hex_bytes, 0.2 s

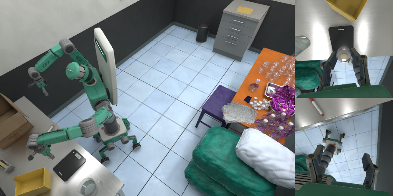R -936 1169 1081, 0 100 0, -44 0 90, 100. L -711 1209 495, 1 100 0, -87 0 49, 37. Base. Camera 1602, -2 77 64, 100 2 0

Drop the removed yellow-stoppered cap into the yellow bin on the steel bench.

800800800800800800245800800800800800800FFF91E73E77D
